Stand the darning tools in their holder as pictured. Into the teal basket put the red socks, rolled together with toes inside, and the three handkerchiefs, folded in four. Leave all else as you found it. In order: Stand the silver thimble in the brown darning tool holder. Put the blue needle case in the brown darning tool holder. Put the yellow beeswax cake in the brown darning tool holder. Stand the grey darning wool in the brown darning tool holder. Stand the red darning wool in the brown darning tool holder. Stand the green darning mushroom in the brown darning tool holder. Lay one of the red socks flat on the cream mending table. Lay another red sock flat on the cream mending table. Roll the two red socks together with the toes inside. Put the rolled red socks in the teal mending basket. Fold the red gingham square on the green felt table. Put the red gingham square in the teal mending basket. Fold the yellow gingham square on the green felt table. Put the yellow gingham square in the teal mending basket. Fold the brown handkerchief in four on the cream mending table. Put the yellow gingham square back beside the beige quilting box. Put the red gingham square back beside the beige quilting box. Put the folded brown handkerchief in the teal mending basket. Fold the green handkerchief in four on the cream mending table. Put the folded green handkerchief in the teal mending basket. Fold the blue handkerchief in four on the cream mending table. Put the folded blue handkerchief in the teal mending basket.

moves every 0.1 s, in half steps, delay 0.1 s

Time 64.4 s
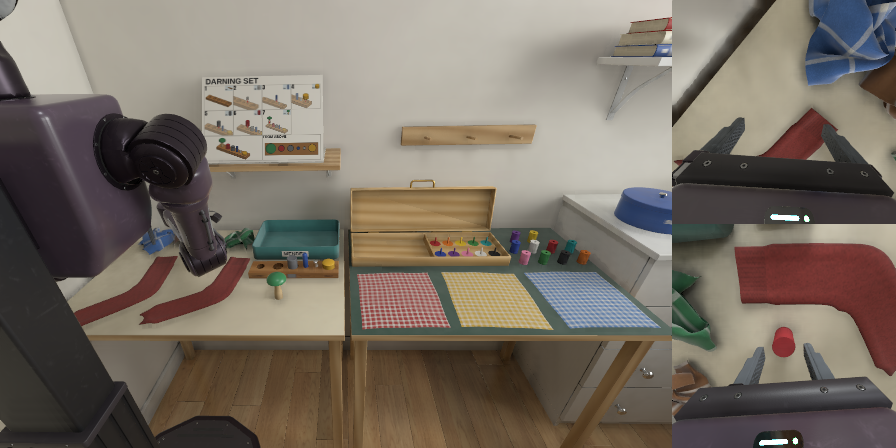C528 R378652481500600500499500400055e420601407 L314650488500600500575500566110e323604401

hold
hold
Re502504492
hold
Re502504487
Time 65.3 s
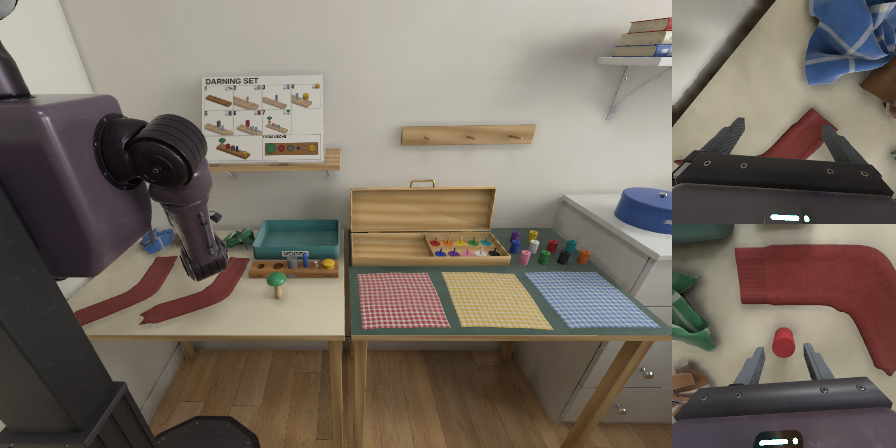C528 R378652481500600500500500400055e421602403 L314650488500600500575500566110e323604401

R501514497
R499524498
R500528500
R502530499
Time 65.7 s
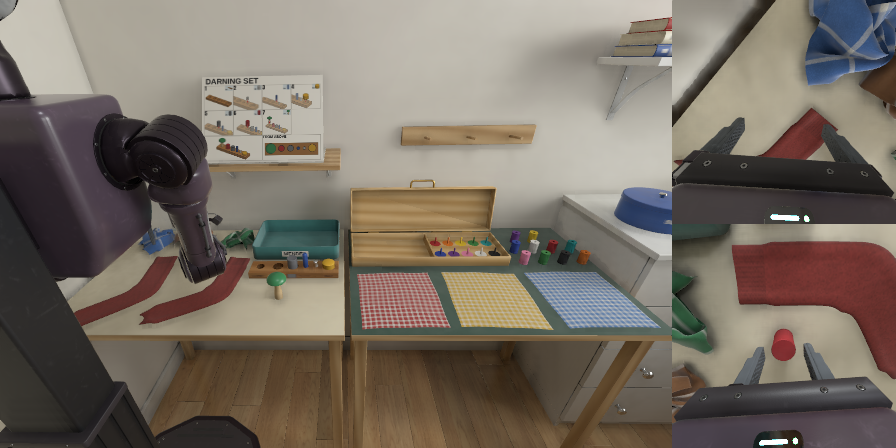C528 R378655481500600500499500400055e420602402 L314650488500600500575500566110e323604401

R501526497e497502495
R501518497
hold
hold
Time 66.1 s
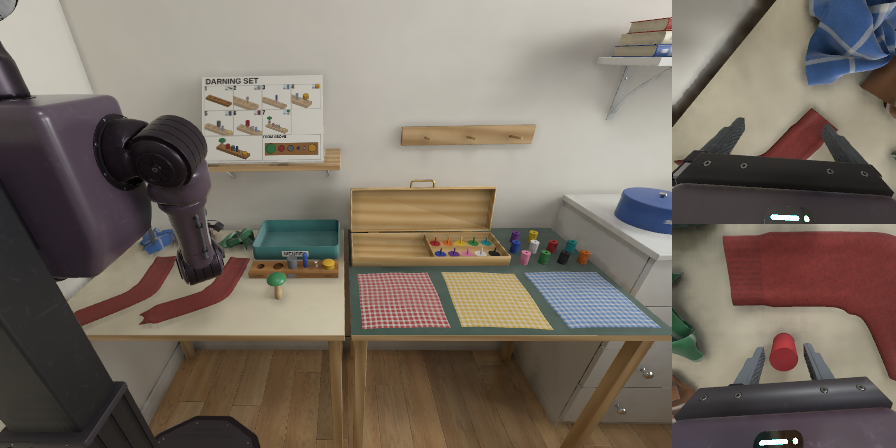C528 R378661481500600500499500400055e419603401 L314650488500600500575500566110e323604401

hold
R501498497500500500496
hold
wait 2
R502498499500500500496
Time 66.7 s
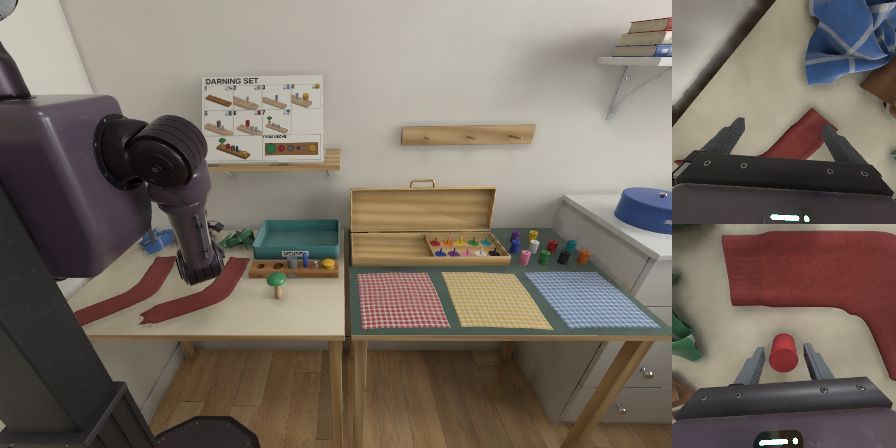C528 R378661481500600500499500400051e419603401 L314650488500600500575500566110e323604401

hold
R501498497500500500496
hold
R503500498500500500496
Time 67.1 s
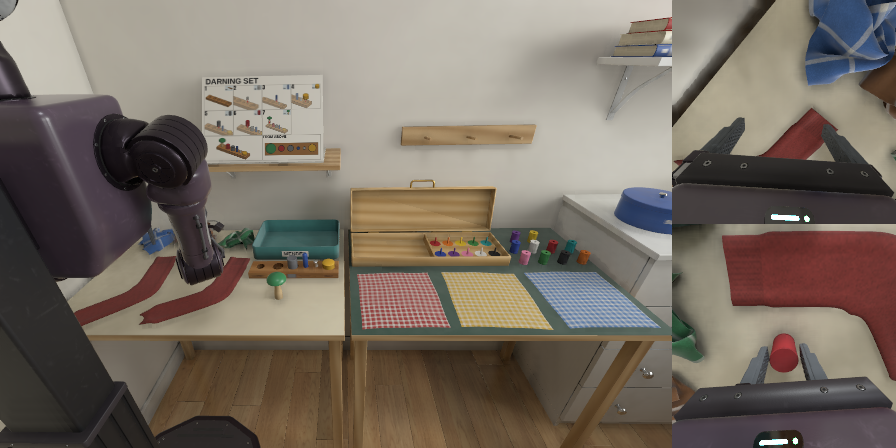C528 R378661481500600500499500400043e419603401 L314650488500600500575500566110e323604401

R503500498
R502498499500500500496
hold
R501498497503500501496
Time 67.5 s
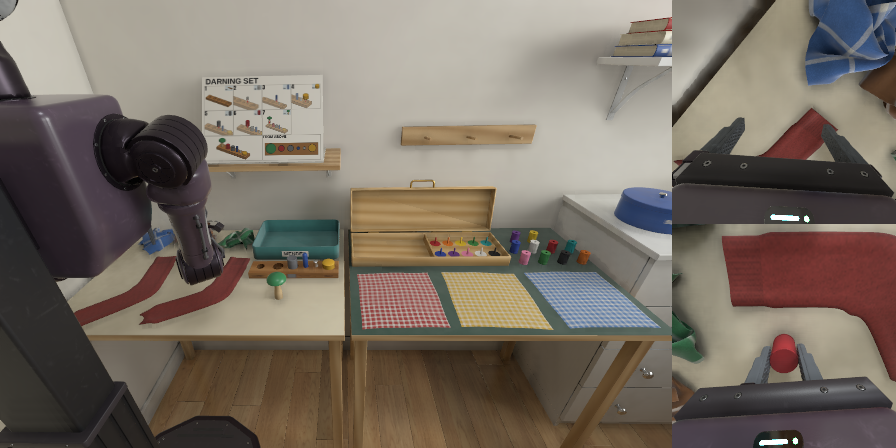C528 R378661481500600500499500400036e419603401 L314650488500600500575500566110e323604401

hold
R501500497500500500496
hold
R502498499500500500505
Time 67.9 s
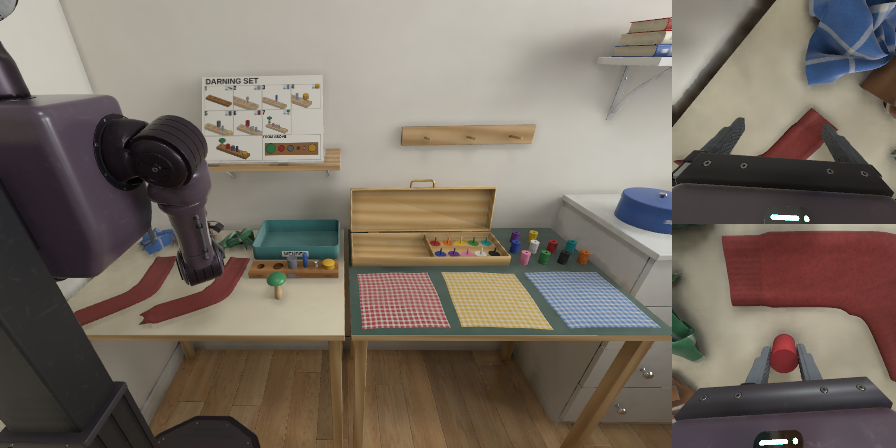C528 R378661481500600501499501400035e420603401 L314650488500600500575500566110e323604401

hold
hold
R515484498
R530468496
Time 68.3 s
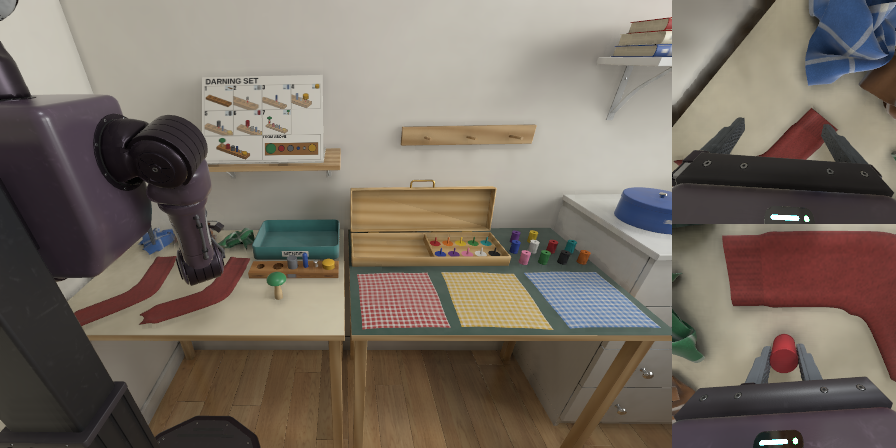C528 R378661481500600500499500400035e420603401 L314650488500600500575500566110e323604401

R546464496
R558468496
R570474496
R576480495
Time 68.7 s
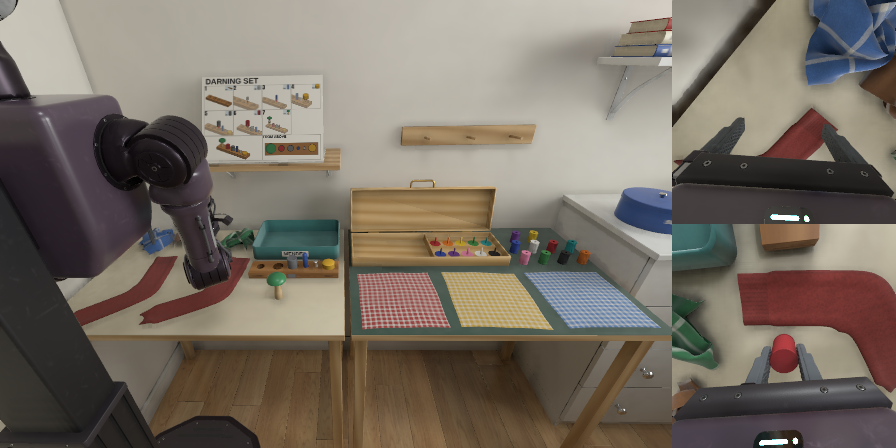C528 R389653481500600501500501400035e425604398 L314650488500600500575500566110e323604401

R582482493
R587484490
R591488493
R591492493
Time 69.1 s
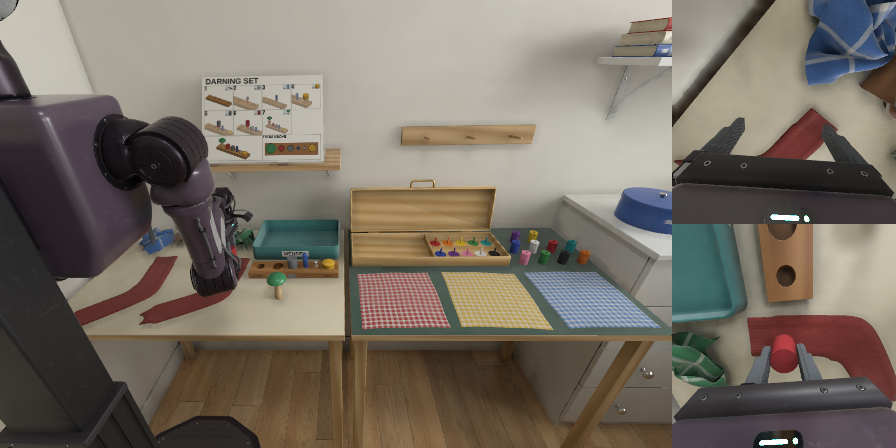C528 R407650479500600501499501400035e430605393 L314650488500600500575500566110e323604401

R590494491
R588494492
R585498491
R581500492
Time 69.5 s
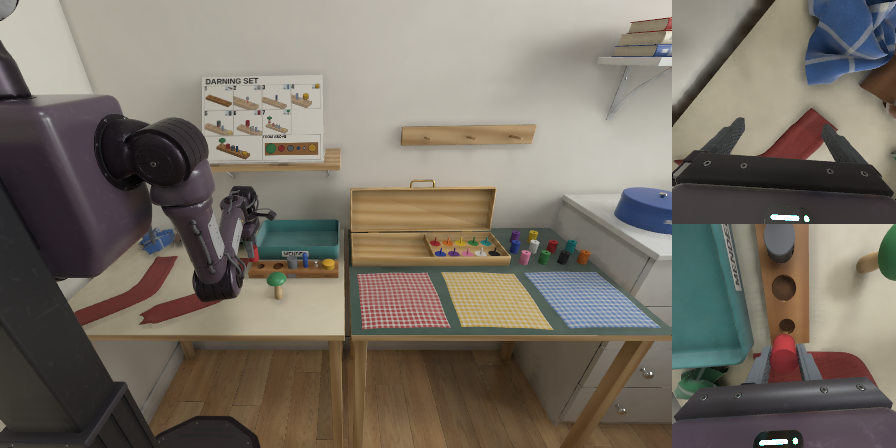C528 R427649478500600501499501400035e434606389 L314650488500600500575500566110e323604401

R575504493
R566510494
R550520494
R534524494
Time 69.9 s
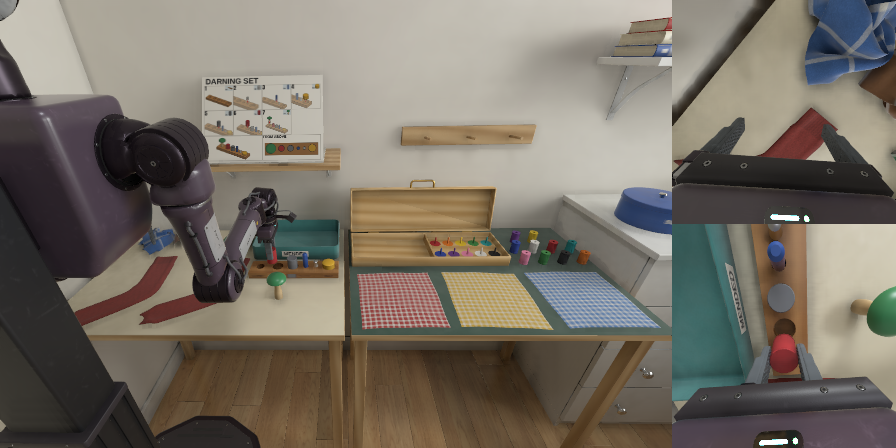C528 R443651477500600501499501400035e434606387 L314650488500600500575500566110e323604401

R519516496
hold
hold
hold
hold
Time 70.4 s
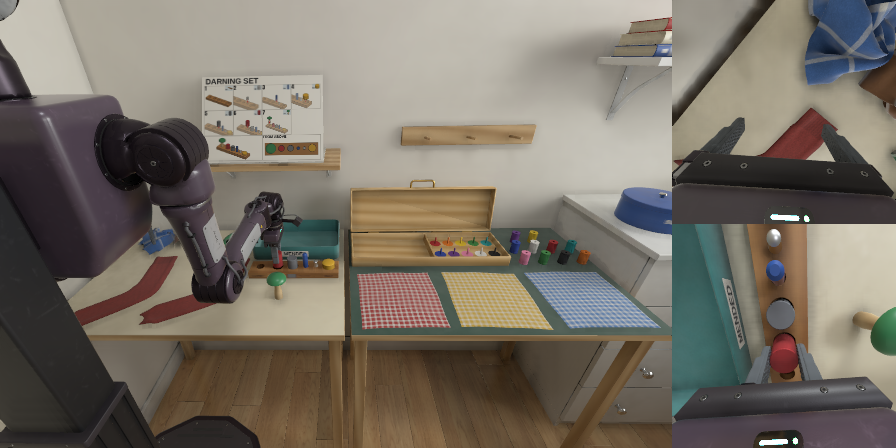C528 R446654477500600500499500400035e434606387 L314650488500600500575500566110e323604401

hold
R497498499
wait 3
R500500496
R500502496
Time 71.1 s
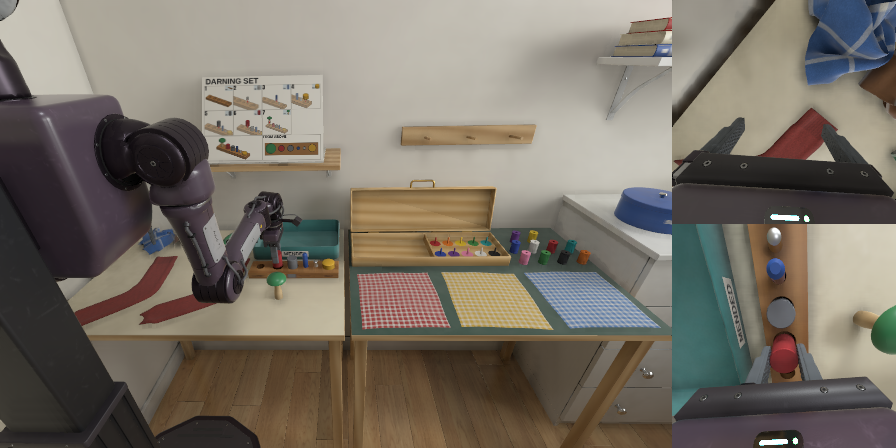C528 R446654477500600500499500400035e434606387 L314650488500600500575500566110e323604401

R499506498
R499508498
R499508498
R501510497
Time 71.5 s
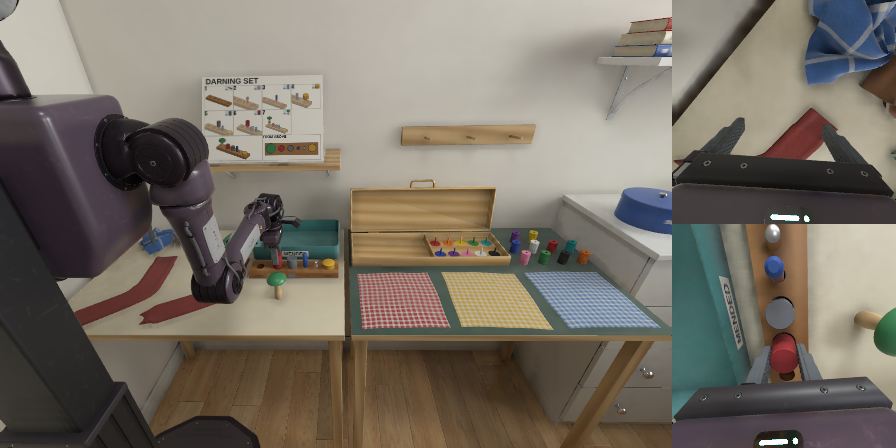C528 R446655477500600500499500400035e434606387 L314650488500600500575500566110e323604401

R501510497
R499508498
R499508498
R499508498
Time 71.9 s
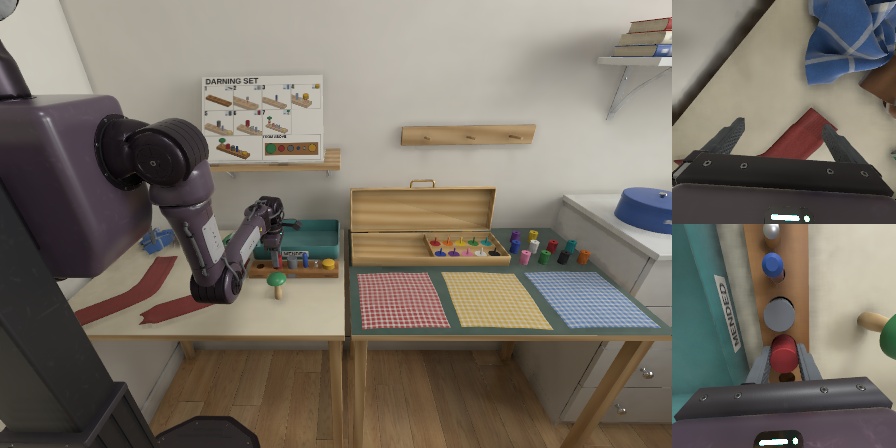C528 R446658476500600500499500400035e434606386 L314650488500600500575500566110e323604401

hold
R501500497
hold
hold
R500498500500500500540
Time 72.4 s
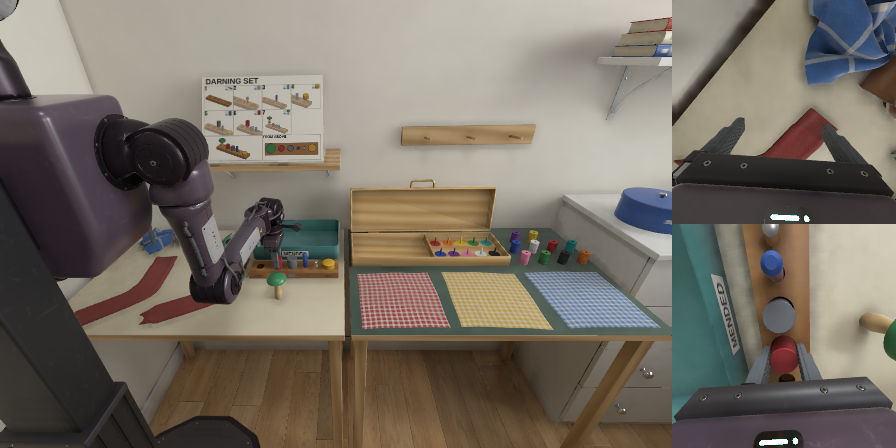C528 R446659476500600500499500400035e433606386 L314650488500600500575500566110e323604401

R500498500500500500540
R499498498500500500540
R501500497500500500540
R501500497500500500537
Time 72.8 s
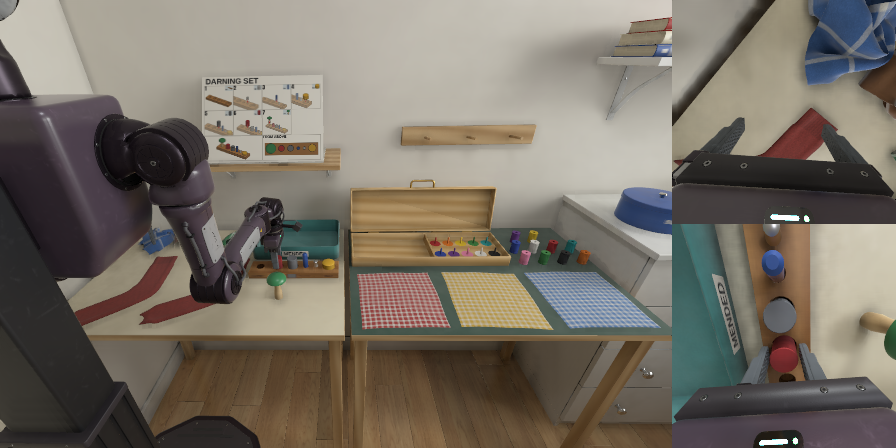C528 R446659477500600500499500400049e433606387 L314650488500600500575500566110e323604401

hold
R499498498
hold
hold
hold
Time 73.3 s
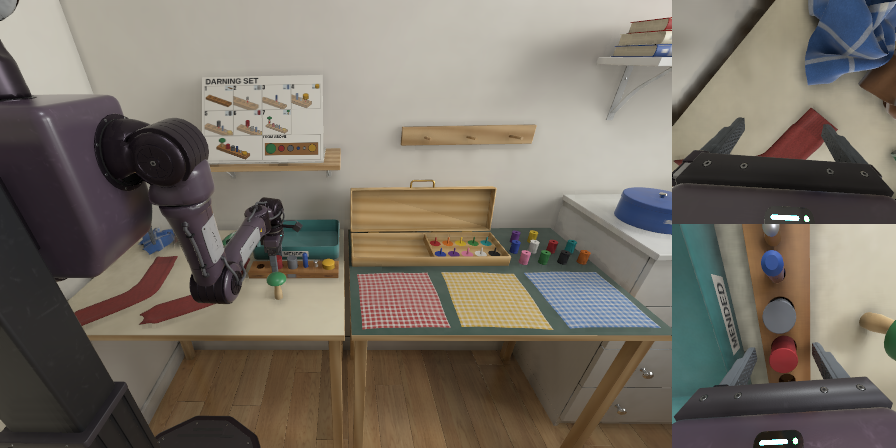C528 R446659476500600500499500400079e433606387 L314650488500600500575500566110e323604401

R501480497
R500462496
R501448490
R501444483
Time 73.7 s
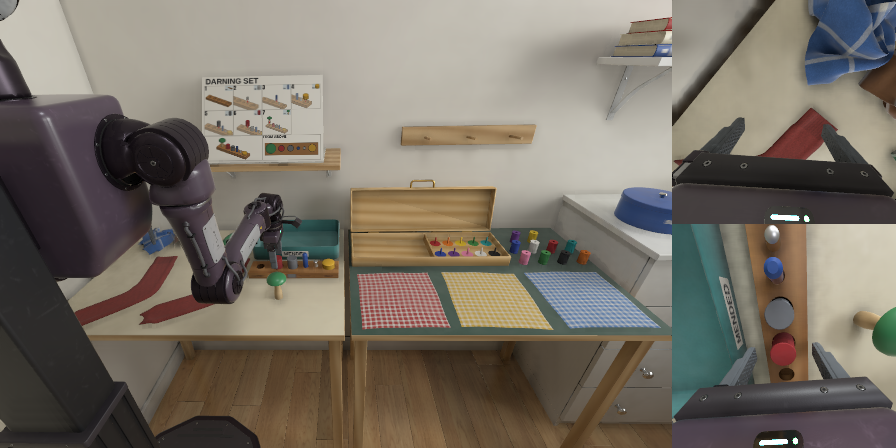C528 R446654476500600500499500400079e434606386 L314650488500600500575500566110e323604401

R505446469
R509452453e500500468
R512466437
R513480427
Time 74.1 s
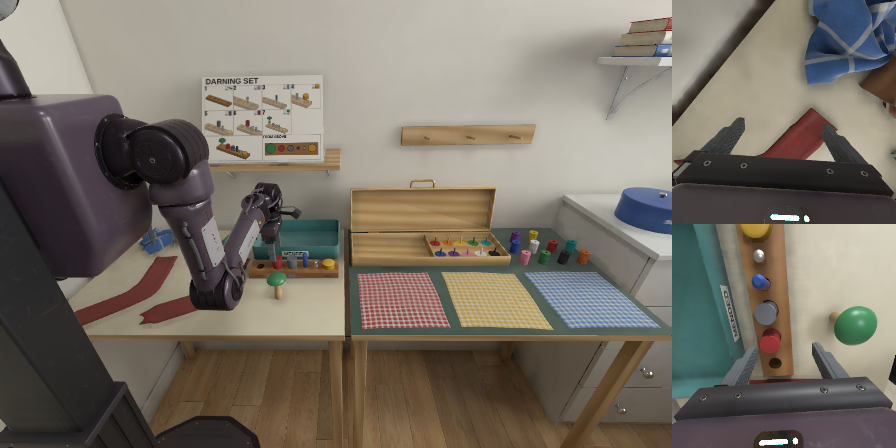C528 R447642468500600501499501400079e435606381 L314649488500600500575500566110e323604401

R515490426
R514498429
R511504433
R510506438
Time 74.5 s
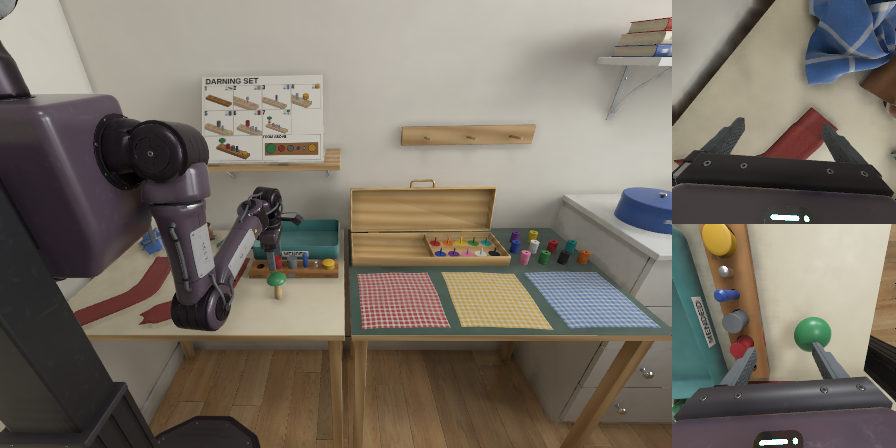C528 R450641453500600501499501400079e433605367 L314650488500600500575500566110e323604401

R509508448
R506512459
R505508476
R502502492
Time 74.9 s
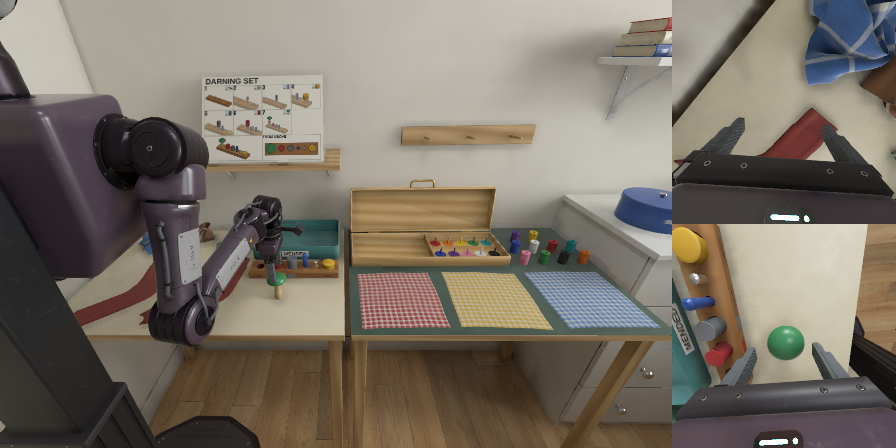C528 R452643443500600500499500400079e429603357 L314649488500600500575500566110e323604401

hold
hold
R499510498
R499520498
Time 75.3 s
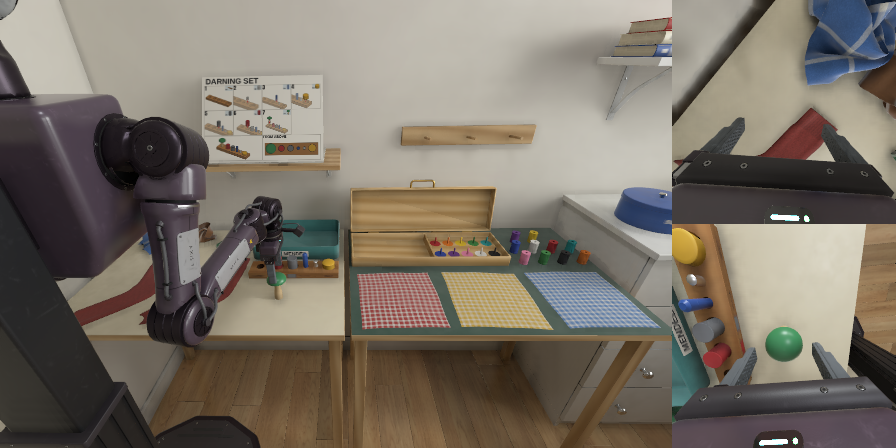C528 R452644443500600500499500400079e429603356 L314650488500600500575500566110e323604401

R499528498
R499532498
R499530498
R499524498
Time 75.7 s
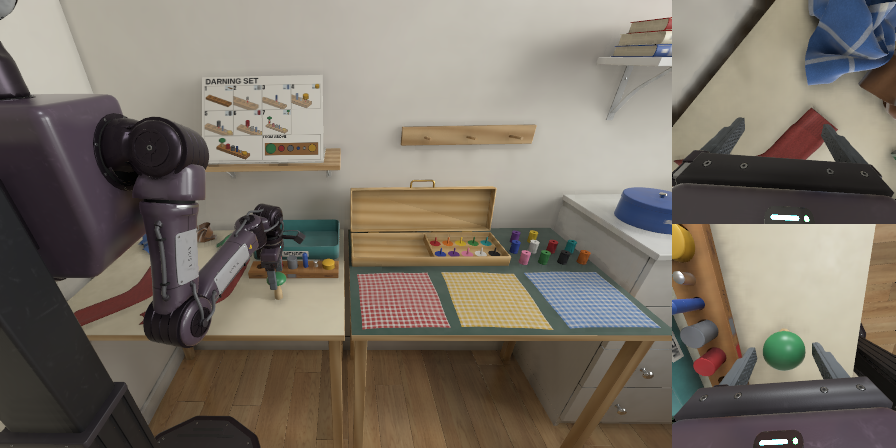C528 R452650443500600500499500400079e428602356 L314650488500600500575500566110e323604401

R499512498
hold
hold
R501500497500500500494
hold
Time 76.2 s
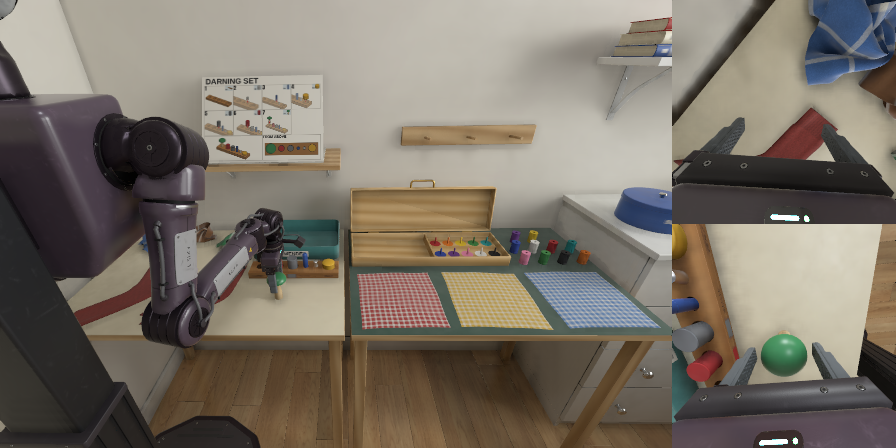C528 R452653443500600500499500400079e427602356 L314650488500600500575500566110e323604401

hold
R500498500
hold
R499498498500500500494
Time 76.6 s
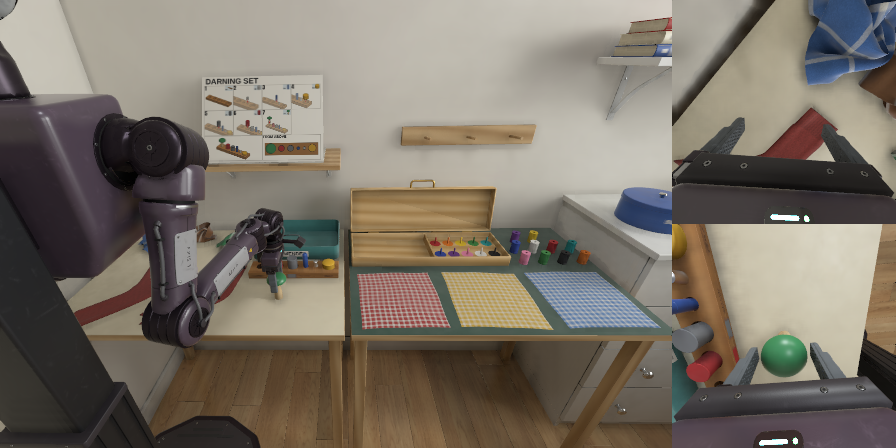C528 R452653443500600500499500400073e427602356 L314650488500600500575500566110e323604401

hold
R501498497500500500494
hold
R499500498502500499494
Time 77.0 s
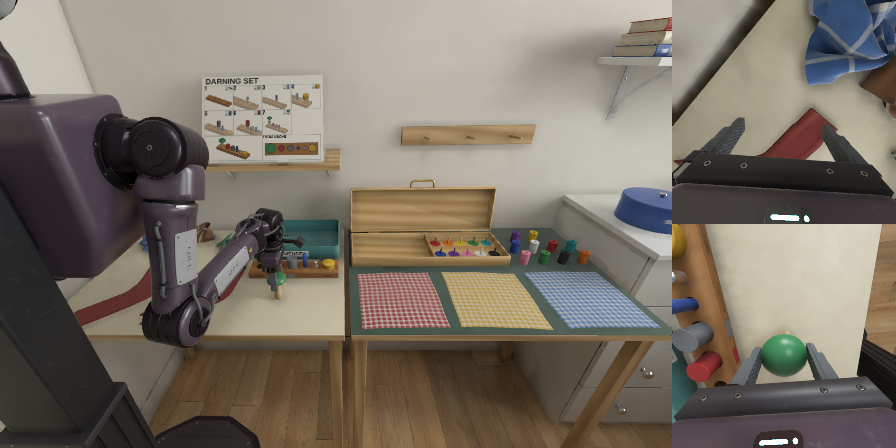C528 R452653442500600500499500400061e427602356 L314650488500600500575500566110e323604401

hold
R499500498500500500494
hold
hold
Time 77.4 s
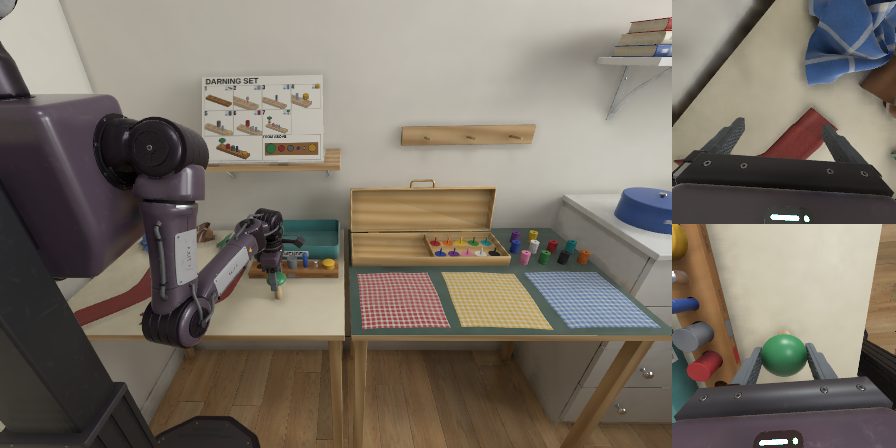C528 R452653443500600500499500400060e427602355 L314650488500600500575500566110e323604401

hold
R498486501
R493474504
R486468511
R480468517
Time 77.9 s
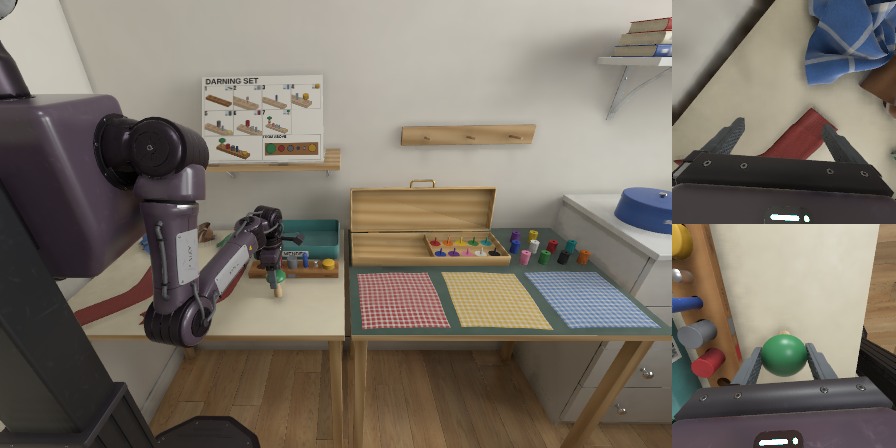C528 R451650443500600500499500400060e428602356 L314650488500600500575500566110e323604401

R473470525
R467476531
R464480537
R464482542
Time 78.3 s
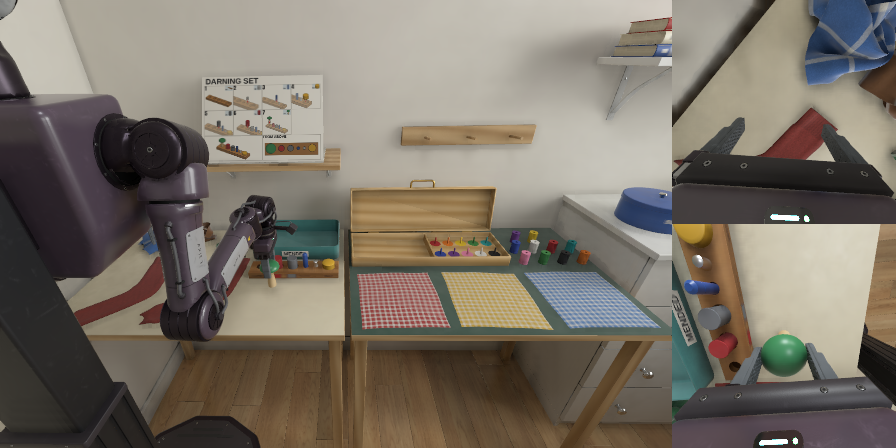C528 R445644449500600500499500400060e433604360 L314649488500600500575500566110e323604401

R464484545
R466488545
R467492547
R470494548
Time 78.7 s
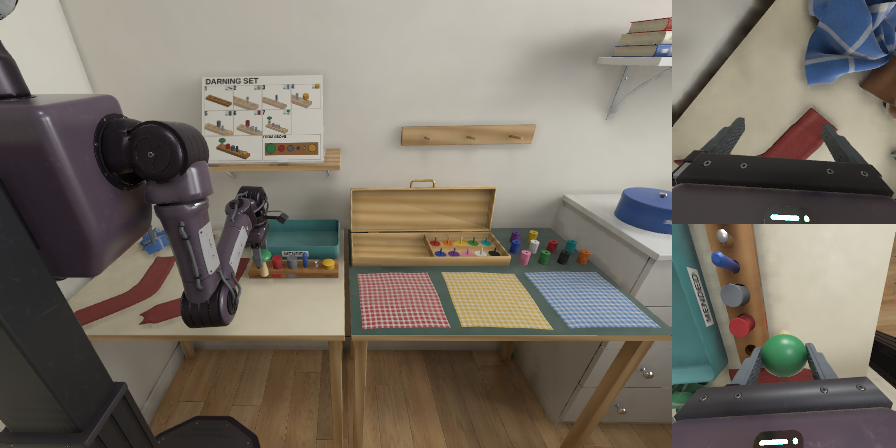C528 R438641459500600500499500400060e437606370 L314650488500600500575500566110e323604401

R473496549
R477500548
R483506542
R487512538
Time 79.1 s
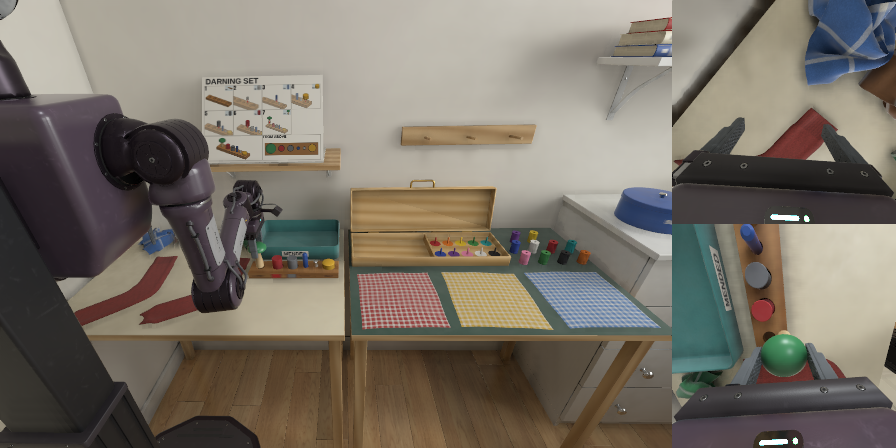C528 R432641470500600500499500400060e436606382 L314650488500600500575500566110e323604401

R492520526
R495522515
R499514505
hold
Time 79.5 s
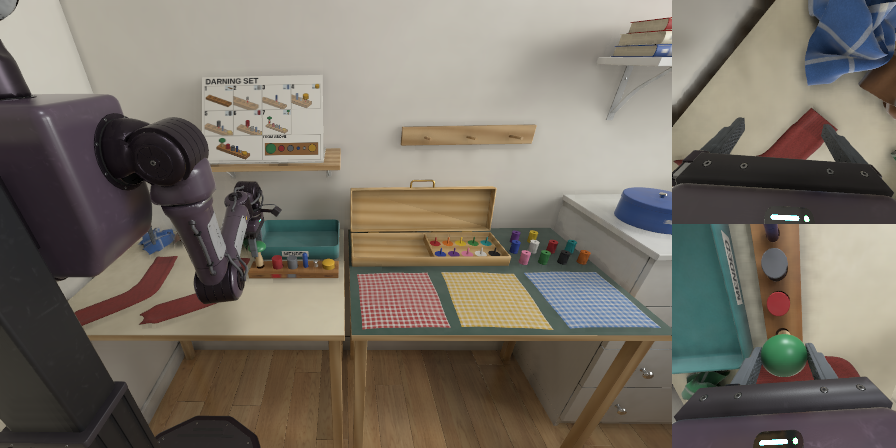C528 R430645476500600500499500400060e435606387 L314650488500600500575500566110e323604401

hold
hold
R501500497
R501502497
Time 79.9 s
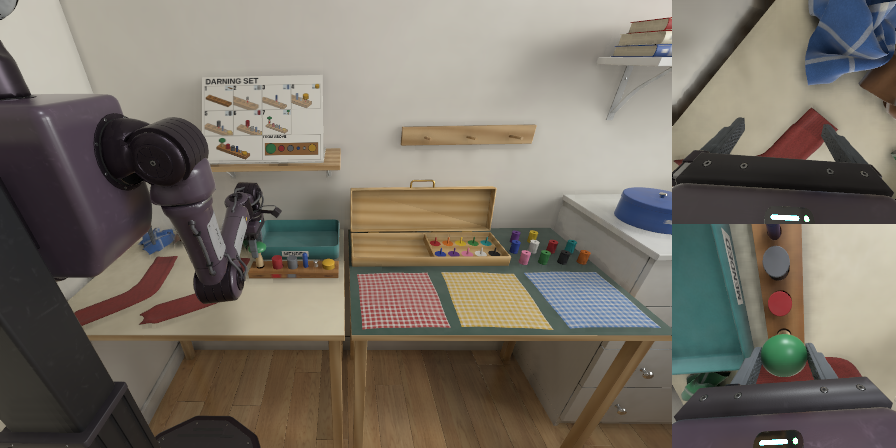C528 R430645477500600500499500400060e435606387 L314650488500600500575500566110e323604401

R501506497
R501508497
R501508497
R499508498
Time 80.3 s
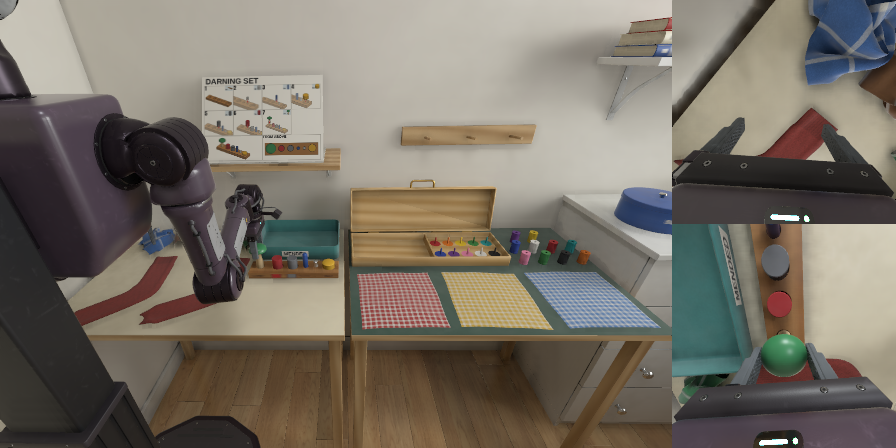C528 R430647476500600500499500400060e435606387 L314650488500600500575500566110e323604401

R500510500
R502510499
R501508497
R499508498
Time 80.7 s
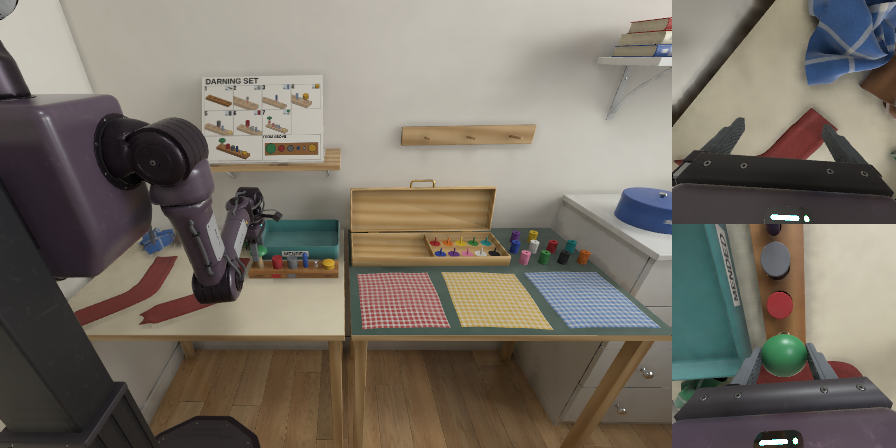C528 R430650477500600500499500400060e434606387 L314650488500600500575500566110e323604401

R499504498
hold
hold
R501498497500500500516
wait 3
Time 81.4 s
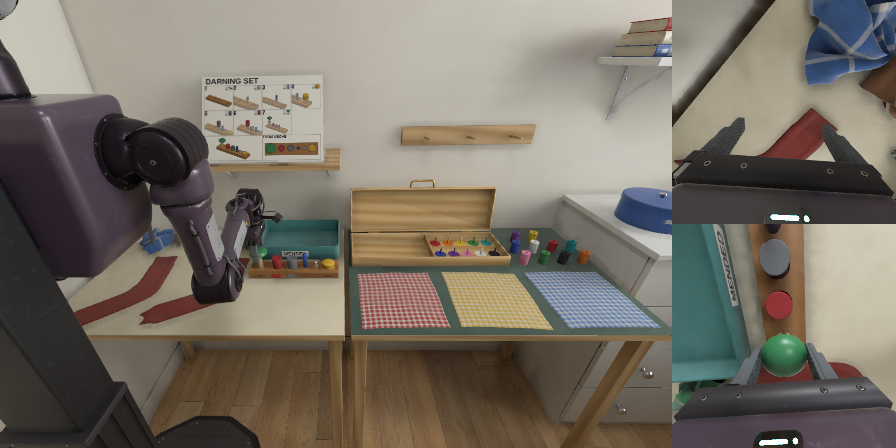C528 R430651476500600500499500400060e434606386 L314650488500600500575500566110e323604401

hold
hold
hold
hold
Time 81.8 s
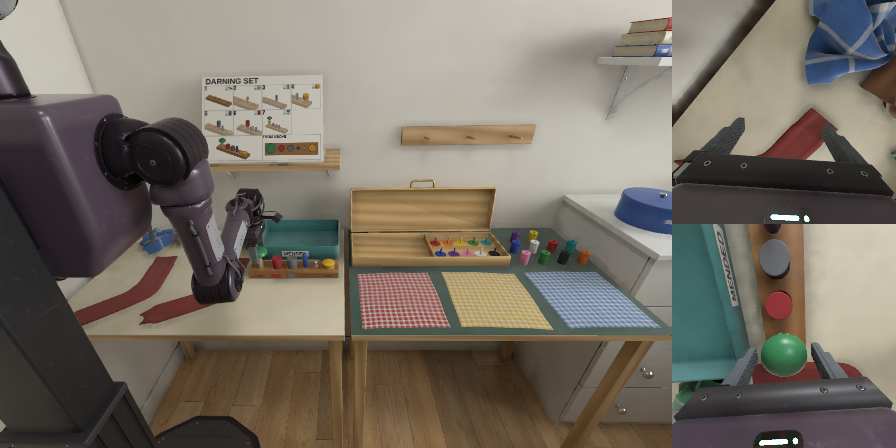C528 R430650476500600500499500400076e434606386 L314650488500600500575500566110e323604401

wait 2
R499492498 L505498485
R497486499 L511496471500502500500
R496480498 L516496460500504500500
R494480497 L517494458500504500500
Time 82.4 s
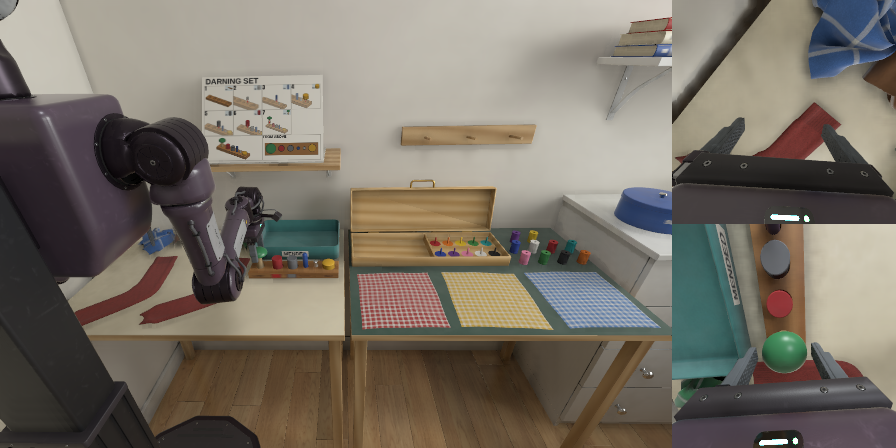C528 R430649477500600500499500400076e434606387 L316649484500600500575500566110e325604398

R488480500 L520494456500504500500
R484482500 L523496452500504500500
R478484502 L525498448500504500500
R474488504 L526498445500506500500
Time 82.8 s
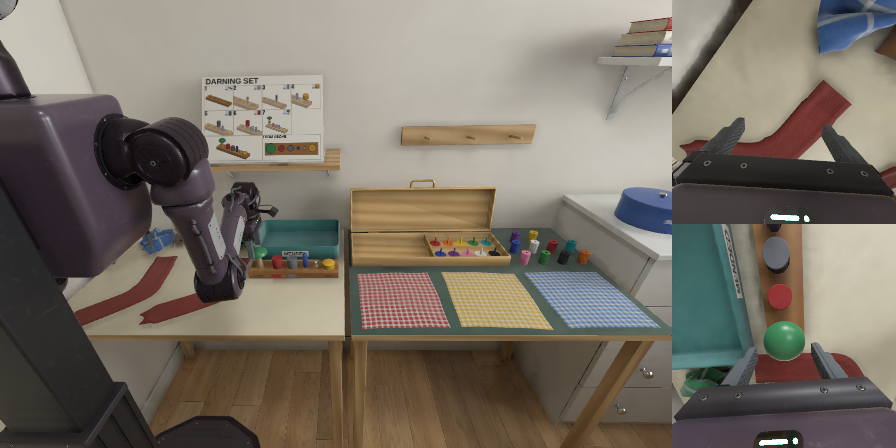C528 R427645477500600500499500400076e435606388 L320648474500600500577500563110e328605389

R473492505 L530496445500506500500
R471494506 L532496444500506500460e501500446
R470498508501502502500 L534498443498506501460
R468502509501504502500 L534500440498506501460
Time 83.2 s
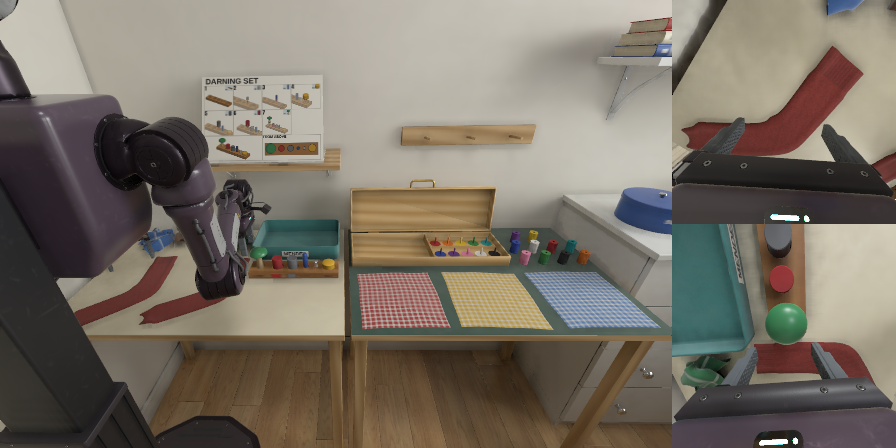C528 R421643478500600500499500400076e435606390 L327648462500600501580500560110e330605377

R469504511500504500500 L537500441499506498500
R470506513500504500500 L538500443499506498460
R473508514500506500500 L539500444500506500460
R474510515500506500500 L539502444500506500472
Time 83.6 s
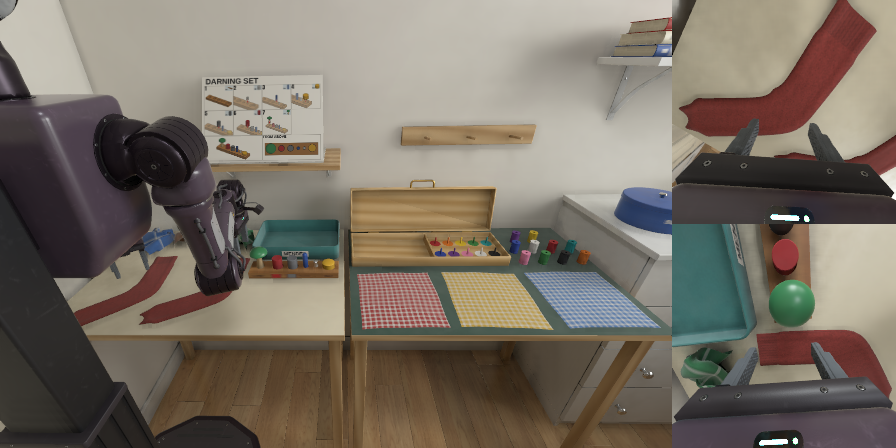C528 R414645481500600500496500400076e433605394 L335648450500600500583500556068e330604364

R477512516500504500500 L540502446500506500500
R479512515503504501500 L541502448500504500500
R481514516503506501500 L540502451499504498500
R483514515500506500494 L540502453499506498500
